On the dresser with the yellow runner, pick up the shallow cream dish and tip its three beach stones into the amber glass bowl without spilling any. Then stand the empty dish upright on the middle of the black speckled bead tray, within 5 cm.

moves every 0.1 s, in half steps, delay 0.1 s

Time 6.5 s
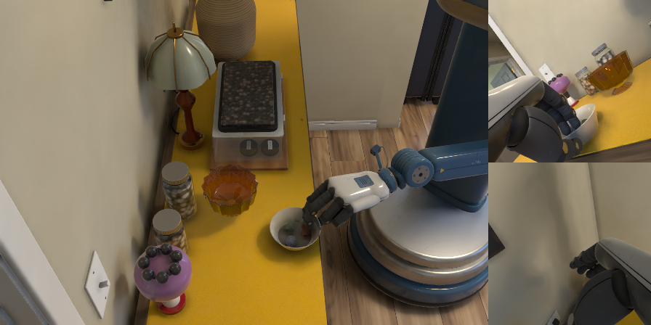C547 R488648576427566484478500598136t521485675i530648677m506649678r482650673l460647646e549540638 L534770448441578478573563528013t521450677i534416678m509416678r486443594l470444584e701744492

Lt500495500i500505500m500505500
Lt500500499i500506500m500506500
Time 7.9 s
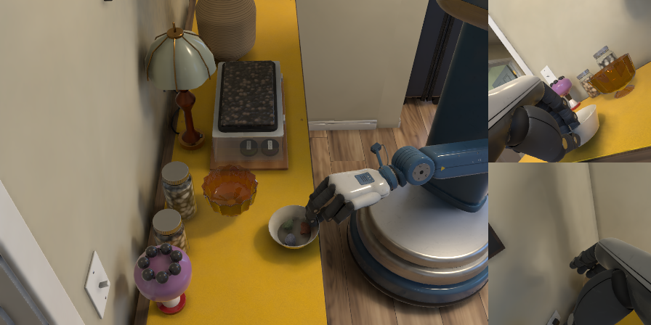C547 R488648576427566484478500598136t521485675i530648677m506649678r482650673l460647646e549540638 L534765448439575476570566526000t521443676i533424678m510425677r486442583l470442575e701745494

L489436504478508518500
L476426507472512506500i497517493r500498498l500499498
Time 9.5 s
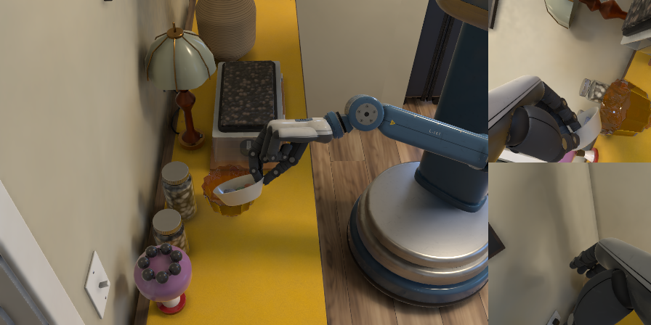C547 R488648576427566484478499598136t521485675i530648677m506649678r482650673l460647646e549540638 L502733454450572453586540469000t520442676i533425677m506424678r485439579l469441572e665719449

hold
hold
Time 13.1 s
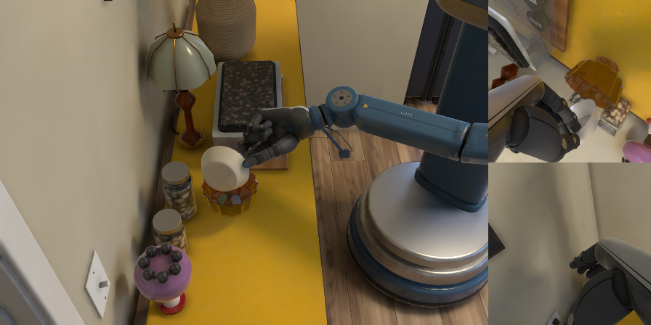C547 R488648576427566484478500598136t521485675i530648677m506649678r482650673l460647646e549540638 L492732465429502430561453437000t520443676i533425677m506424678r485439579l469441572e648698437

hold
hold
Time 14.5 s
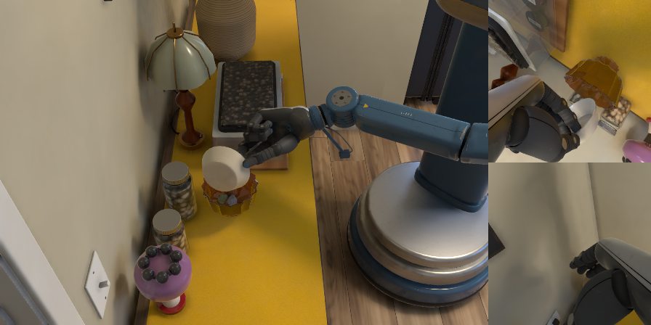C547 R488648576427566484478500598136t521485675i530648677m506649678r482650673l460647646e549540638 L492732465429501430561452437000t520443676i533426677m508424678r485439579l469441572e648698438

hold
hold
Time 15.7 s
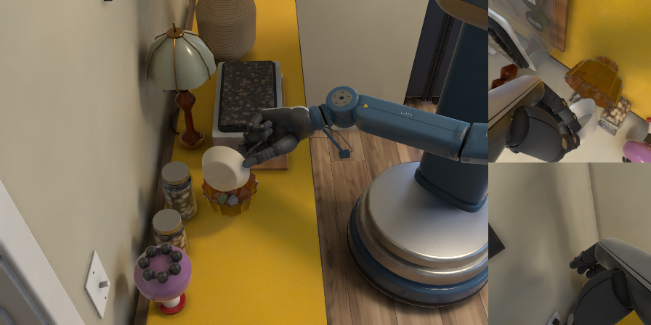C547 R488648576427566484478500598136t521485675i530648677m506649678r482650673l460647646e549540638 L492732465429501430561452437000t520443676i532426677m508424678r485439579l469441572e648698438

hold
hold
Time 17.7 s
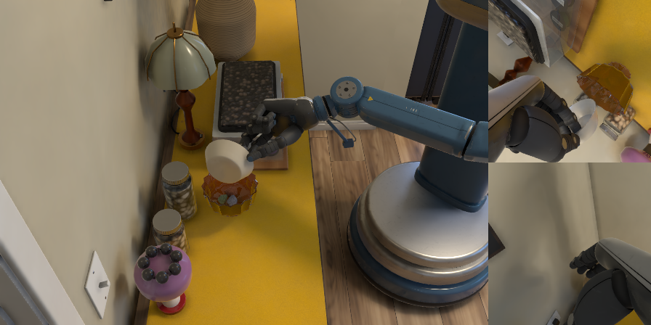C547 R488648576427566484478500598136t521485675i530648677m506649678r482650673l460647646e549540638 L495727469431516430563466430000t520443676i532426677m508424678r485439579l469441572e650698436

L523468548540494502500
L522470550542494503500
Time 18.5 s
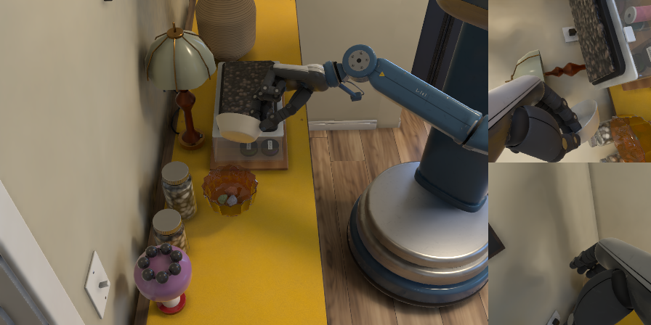C547 R488648576427566484478500598136t521485675i530648677m506649678r482650673l460647646e549539638 L503720492436554446568509428000t521443676i533426677m512424677r485439579l469441572e653707444

L514492570540494504500
L512496568540494504500
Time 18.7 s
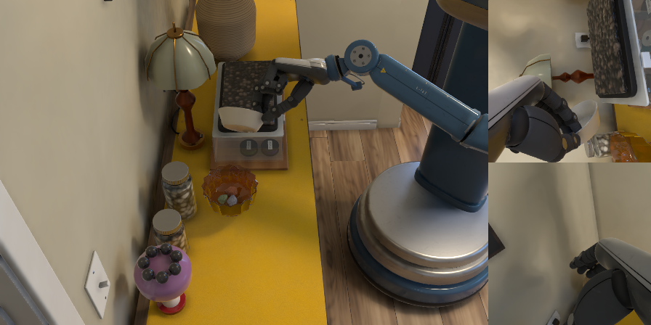C547 R488648576427566484478500598136t521485675i530648677m506649678r482650673l460647646e549539638 L504720497436559451569517430000t521443676i533426677m512424677r485439579l469441572e653710446

L512498570540492502500
L512500570538492502500t502470487i497511495
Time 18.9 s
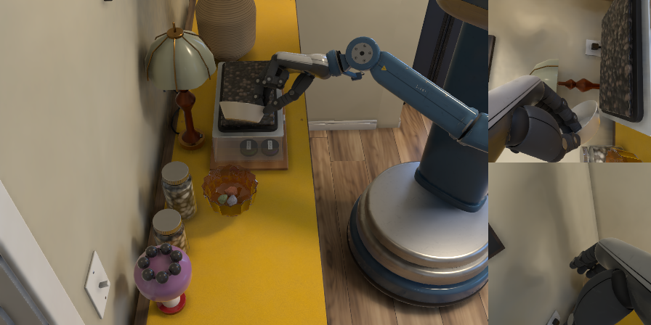C547 R488648576427566484478500598136t521485675i530648677m506649678r482650673l460647646e549539638 L505720506437567461571529436000t521443676i533426677m512425677r485439579l469441572e654717454

L510502569538492504500
L510506569540492504500
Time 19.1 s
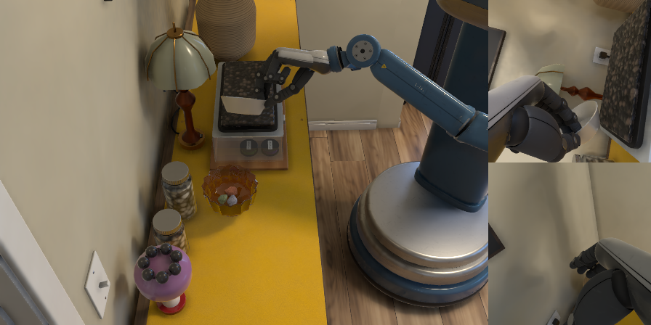C547 R488648576427566484478500598136t521485675i530648677m506649678r482650673l460647646e549539638 L506721514438572468573538443000t521443676i533426677m512425677r485439579l469441572e655722461

L508508569540492504500
L509510567540492504500
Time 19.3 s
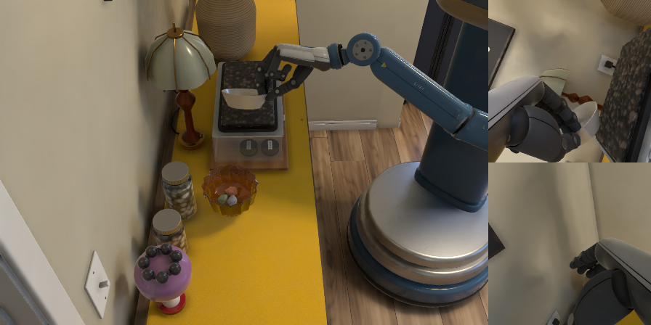C547 R488648576427566484478500598136t521485675i530648677m506649678r482650673l460647646e549539638 L507722521439576477574546451000t522443676i533425677m512425677r485439579l469441572e657727469

L507514565540492504500
L505518562540492502500
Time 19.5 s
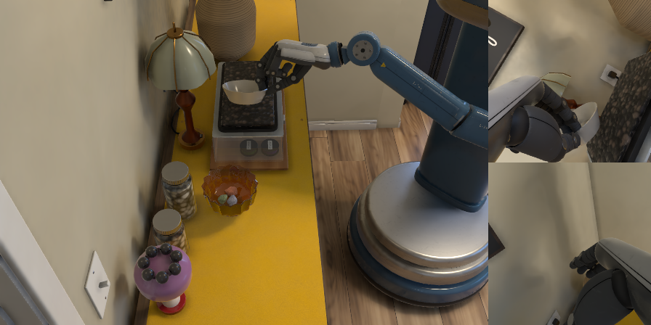C547 R488648576427566484478500598136t521485675i530648677m506649678r482650673l460647646e549539638 L507723527439577484575551458000t522443676i533425677m512425677r485439579l469441572e658729473

L504520558540492502500e518530569
L503520556538492504500e513518544
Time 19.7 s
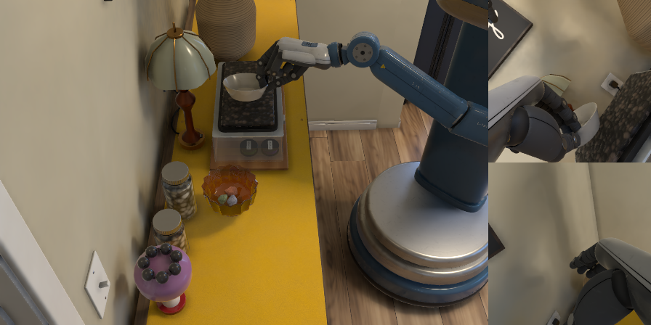C547 R488648576427566484478500598136t521485675i530648677m506649678r482650673l460647646e549539638 L507725534439579494576556467000t522443676i533425677m512425677r485439579l469441572e661733482

L502522549532494503500e507510524
L501520543524496503500e501504515
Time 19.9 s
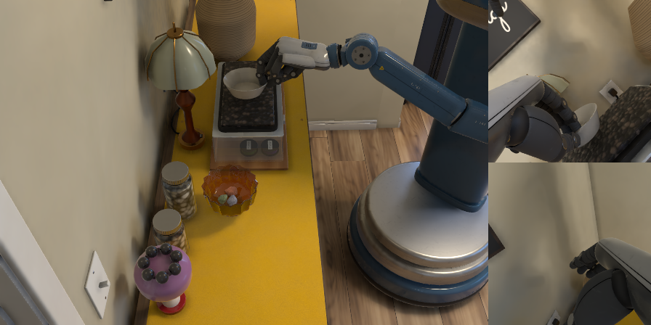C547 R488648576427566484478500598136t521485675i530648677m506649678r482650673l460647646e549540638 L507727540439579503577560478000t522443676i533425677m512425677r485439579l469441572e663735487

L501518537514498503500m495519488e496500509
L503512527e493498505
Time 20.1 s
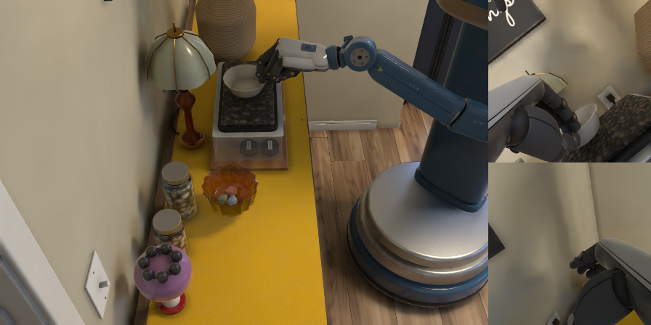C547 R488648576427566484478500598136t521485675i530648677m506649678r482650673l460647646e549540638 L507730545439578509577562484000t522443676i533424677m512425677r485439579l469441572e663736488

L503506517e491498502
L503500507500500500500t504471488i498514495m504515492e494498499
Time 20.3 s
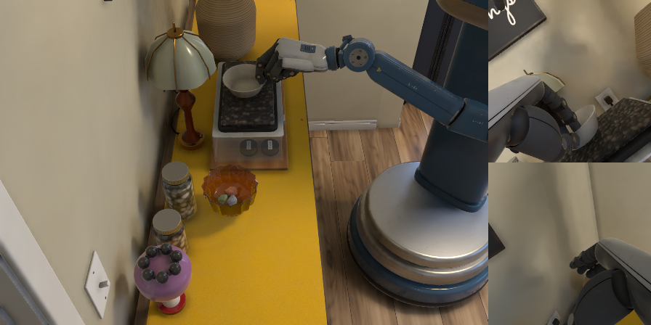C547 R488648576427566484478500598136t521485675i530648677m506649678r482650673l460647646e549539638 L507732548438578511577563486000t520443676i533423678m503426676r485439579l469441572e663736489

hold
L504496499
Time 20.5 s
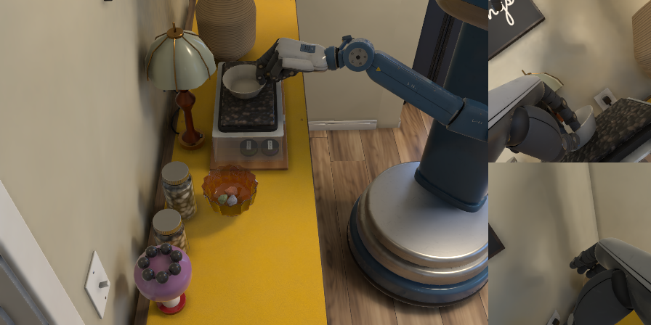C547 R488648576427566484478500598136t521485675i530648677m506649678r482650673l460647646e549539638 L507732549438578510577563486000t521443676i534423678m505426676r485439579l469441572e663736489

hold
hold
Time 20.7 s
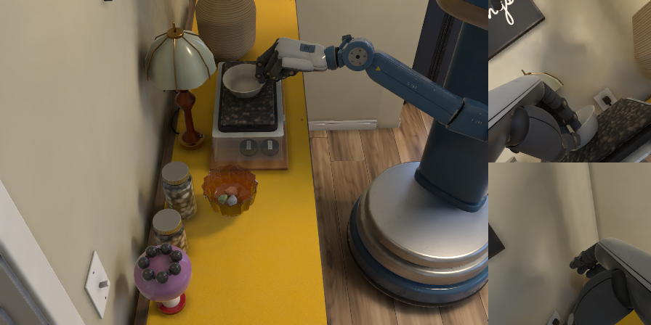C547 R488648576427566484478500598136t521485675i530648677m506649678r482650673l460647646e549539638 L507732549438578510577563486000t522443676i534423678m507426677r485439579l469441572e663736489

Lt501471488i496515494m500516491
L502502500e493496493
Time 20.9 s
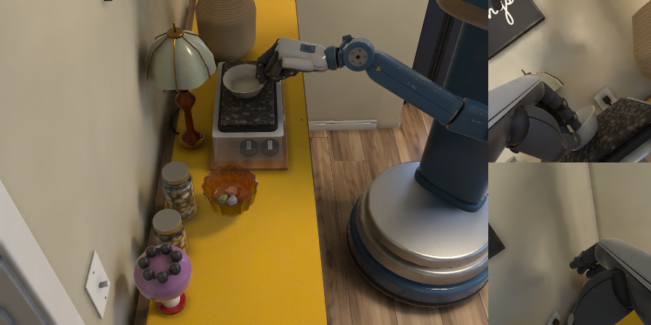C547 R488648576427566484478500598136t521485675i530648677m506649678r482650673l460647646e549539638 L507732549438578510577563486000t522443676i534423678m507426677r485439579l469441572e663736489

L502506500e493494484
L502510498e494492480
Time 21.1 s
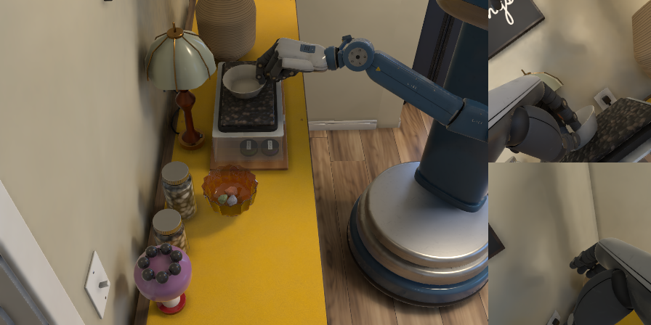C547 R488648576427566484478500598136t521485675i530648677m506649678r482650673l460647646e549539638 L507733549438578510577563486000t521443676i534423678m505426677r485439579l469441572e663736488

L504508499e493492482
L504510499e496496489
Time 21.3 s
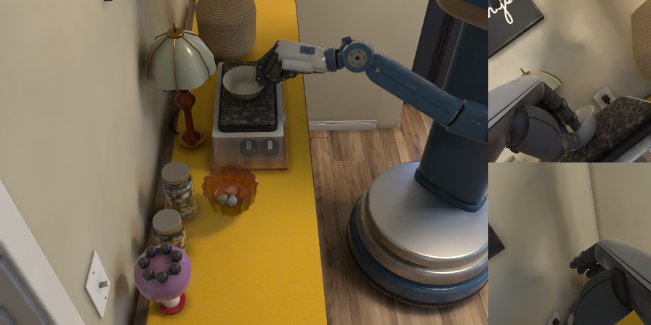C547 R488648576427566484478500598136t521485675i530648677m506649678r482650673l460647646e549539638 L507734549438578510577563486000t521443676i534423678m505426677r485439579l469441572e662735486

L504512499e499498496
L504496501t501471487i497515493e496498501
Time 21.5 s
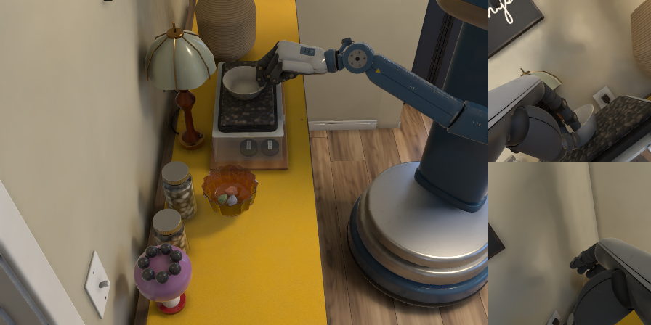C547 R488648576426566484478500598136t521485675i530648677m506649678r482650673l460647646e549539638 L507734549438578510576563486000t521443676i534423678m505426676r485439579l469441572e662735485

L502494500
hold
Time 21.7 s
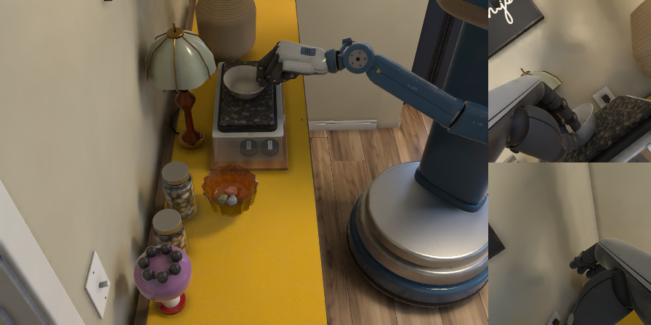C547 R488648576426566484478500598136t521485675i530648677m506649678r482650673l460647646e549539638 L507734549438578510577563486000t521443676i534424678m505426676r485439579l469441572e663735485

hold
L504496499
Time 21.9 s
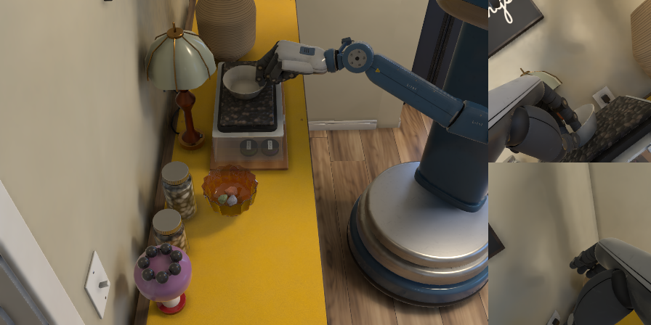C547 R488648576427566484478500598136t521485675i530648677m506649678r482650673l460647646e549540638 L507734549438578510577563486000t521443676i534424678m505426676r485439579l469441572e662735485

Lt500471488i496515494
Lt500478491i497511495m502513493
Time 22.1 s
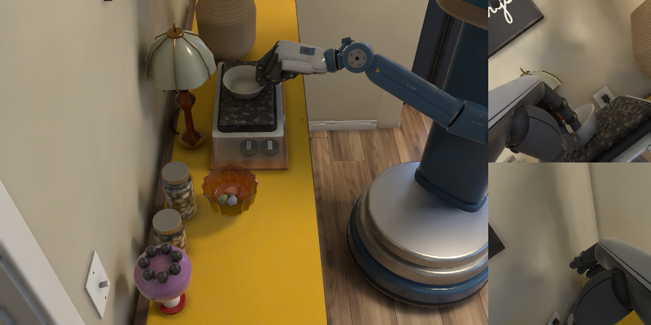C547 R488648576427566484478500598136t521485675i530648677m506649678r482650673l460647646e549539638 L507734549438578510577563486000t521443676i534424678m505426677r485439579l469441572e662735485

Lt500492498i499504499m501504498
Lt500501500i501500500m499500500
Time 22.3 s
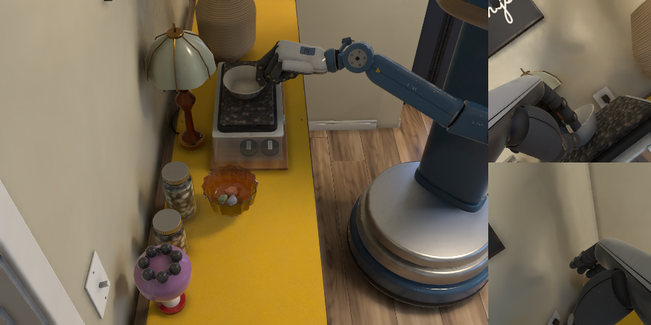C547 R488648576427566484478500598136t521485675i530648677m506649678r482650673l460647646e549539638 L507734549438578510577563486000t521443676i534424678m506426677r485439579l469441572e662735485

Li500499500m499499500
Lt500500499
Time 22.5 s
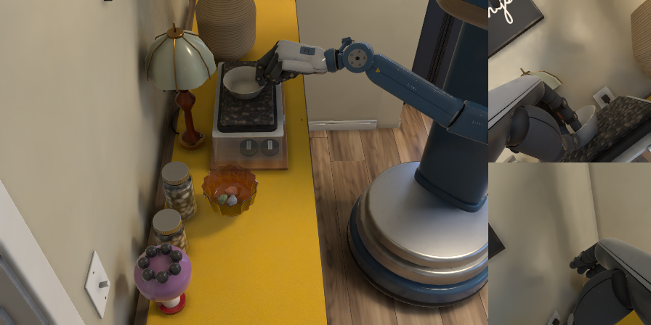C547 R488648576427566484478500598136t521485675i530648677m506649678r482650673l460647646e549539638 L507734549438578510577563486000t521445676i534423678m505424677r485439579l469441572e662735485

Lt500500499i500499499m500500499
Lt500502500i500497500m500498500
Lt500507500i500492500m500492500r500502503l501502503
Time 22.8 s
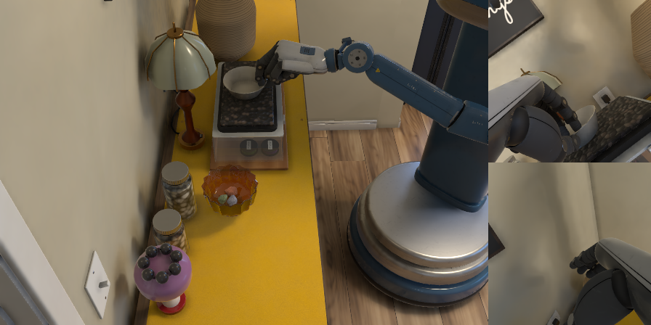C547 R488648576427566484478500598136t521485675i530648677m506649678r482650673l460647646e549539638 L507734549438578510577563486002t521446676i534422678m504424677r485439579l469441572e662735485

Lt501508501m503491501r500501505l500502505
Lt500505501m503494501r501504506l501504506
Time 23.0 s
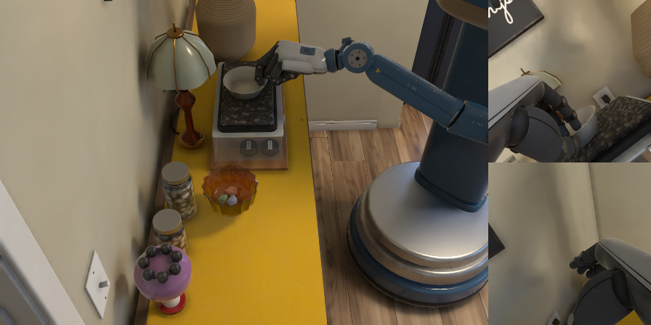C547 R488648576427566484478500598136t521485675i530648677m506649678r482650673l460647646e549539638 L507734549438578510577563486007t521448676i534419678m504421677r485440580l469441573e662735485

Lm503497500r500502508l501502507
L509488498t500501500i500499500m502498500r500500505l501500505
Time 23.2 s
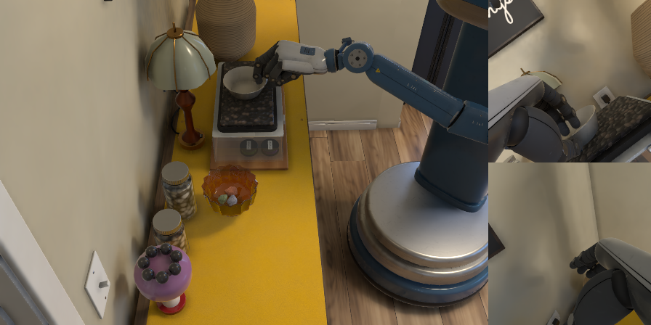C547 R488648576427566484478500598136t521485675i530648677m506649678r482650673l460647646e549539638 L507734549438578511577563486017t521453677i534414678m507415678r486441585l469444577e662735485

L517476497r500500506l501499504
L529458496t500504500i500495501m501495501r500500503
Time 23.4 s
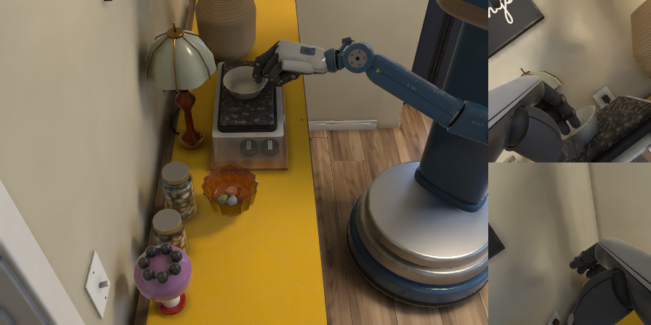C547 R488648576427566484478500598136t521485675i530648677m506649678r482650673l460647646e549539638 L507733548438578510577563486019t521454677i534414678m509413678r486442590l469444582e663735485

L542446494t500508500i500492500m500492500r500500503l500500502
L557436491t500510500i500490500m500490500r500500502
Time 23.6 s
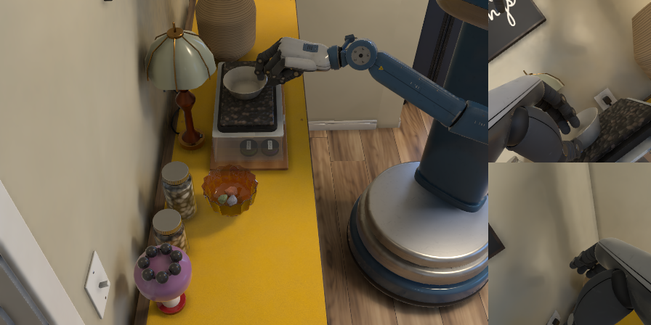C547 R488648576427566484478500598136t521485675i530648677m506649678r482650673l460647646e549539638 L509730548438578510577563486021t521455677i534412678m509412678r486443592l470444583e663735484

L568434489t500509500i500491500m500492500
L574440487m500495500
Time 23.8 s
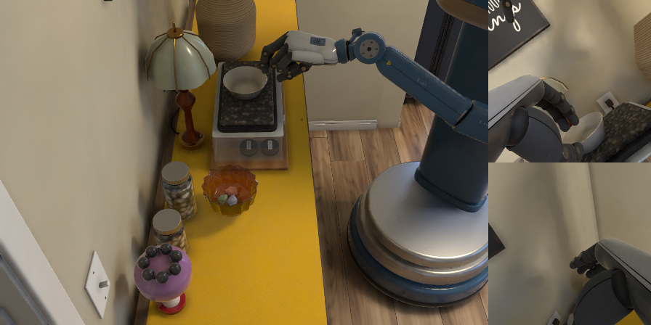C547 R488648576427566484478500598136t521485675i530648677m506649678r482650673l460647646e549539638 L516723547438578510576563486038t521463677i534404678m509404678r486443594l469444584e667735481

L574448489e525500470
L563464491e522498474
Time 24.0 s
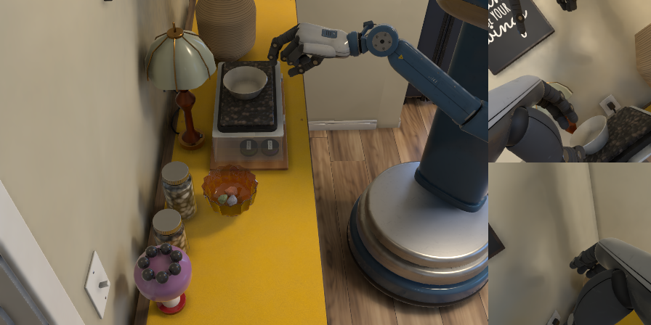C547 R488648576427566484478500598136t521485675i530648677m506649678r482650673l460647646e549539638 L522718546438577511576563486043t521466677i534401678m509401678r486443594l469444584e669735479

L548474494
L527488495
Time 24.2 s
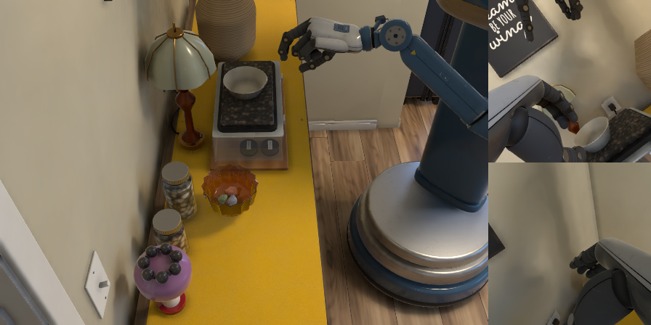C547 R488648576427566484478500598136t521485675i530648677m506649678r482650673l460647646e549540638 L528714545437577510576563486045t521466677i534400678m509401678r486443594l469444584e672736477

L513494499
hold
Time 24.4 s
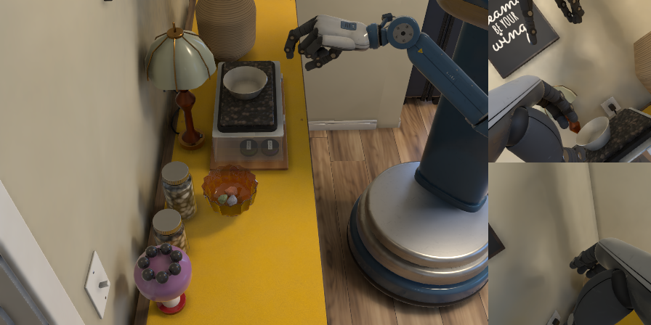C547 R488648576427566484478500598136t521485675i530648677m506649678r482650673l460647646e549540638 L531713544438578510576563486045t521466677i534400678m509401678r486443594l469444584e674736476

hold
hold
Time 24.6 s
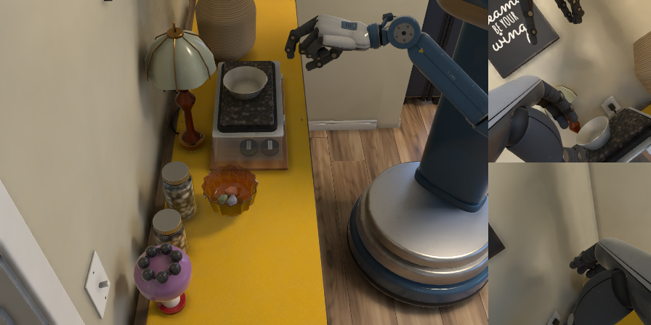C547 R488648576427566484478500598136t521485675i530648677m506649678r482650673l460647646e549540638 L532713544438578511577563486045t521466677i534400678m509401678r486443594l469444584e674736476

hold
hold
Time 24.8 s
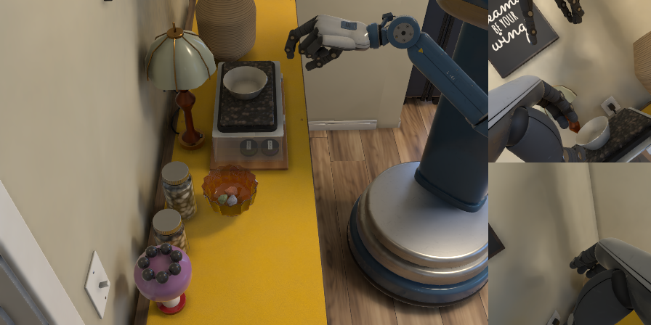C547 R488648576427566484478500598136t521485675i530648677m506649678r482650673l460647646e549540638 L531713544438578511577563486045t521466677i534400678m509401678r486443594l469444584e673736476

hold
hold
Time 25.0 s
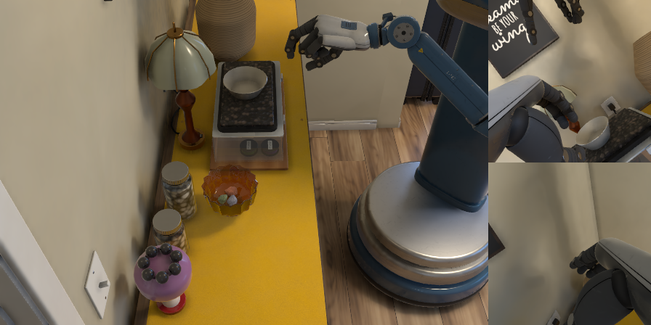C547 R488648576427566484478500598136t521485675i530648677m506649678r482650673l460647646e549539638 L532713544438578511577563486045t521466677i534400678m509401678r486443594l469444584e673736476

hold
hold
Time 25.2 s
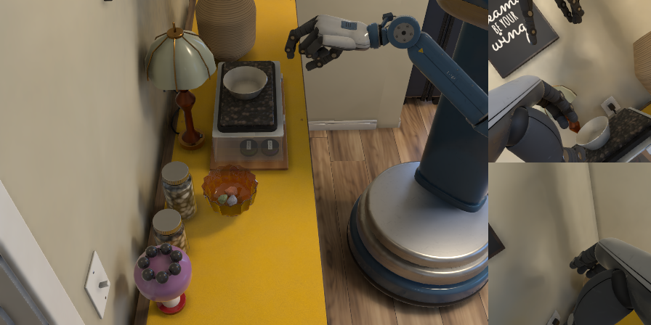C547 R488648576427566484478500598136t521485675i530648677m506649678r482650673l460647646e549540638 L532713544438578511577563486045t521466677i534400678m509401678r486443594l469444584e673736476

hold
hold
